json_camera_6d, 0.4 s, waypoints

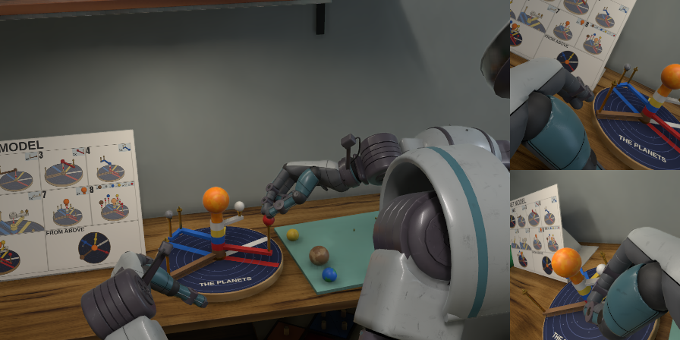R 32 84 1317, -69 71 -14, -51 -34 79, 0, tips 24 51 150, 25 66 151, 8 54 85. L -151 206 1159, 53 31 79, 72 32 -61, 119, tips 21 14 152, 30 -130 154, 6 -130 155. Base. Camera 757, -2 -91 -40
{"right": {"position": [0.032, 0.084, 1.317], "rotation": [-0.514, -0.613, -0.600, -0.513, -0.341, 0.788], "gripper": 0.000, "thumb": [0.024, 0.051, 0.150], "index": [0.025, 0.066, 0.151], "middle": [0.008, 0.054, 0.085]}, "left": {"position": [-0.151, 0.206, 1.159], "rotation": [0.438, -0.898, 0.053, 0.723, 0.316, -0.615], "gripper": 0.119, "thumb": [0.021, 0.014, 0.152], "index": [0.030, -0.130, 0.154], "middle": [0.006, -0.130, 0.155]}, "base": [0.000, 0.000, 0.000]}

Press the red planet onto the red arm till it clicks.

{"right": {"position": [0.032, 0.099, 1.325], "rotation": [-0.525, -0.609, -0.595, -0.510, -0.334, 0.792], "gripper": 0.000, "thumb": [0.023, 0.058, 0.149], "index": [0.026, 0.061, 0.150], "middle": [0.008, 0.054, 0.087]}, "left": {"position": [-0.152, 0.207, 1.160], "rotation": [0.437, -0.898, 0.054, 0.723, 0.315, -0.615], "gripper": 0.119, "thumb": [0.021, 0.013, 0.152], "index": [0.030, -0.130, 0.154], "middle": [0.006, -0.130, 0.154]}, "base": [0.000, 0.000, 0.000]}
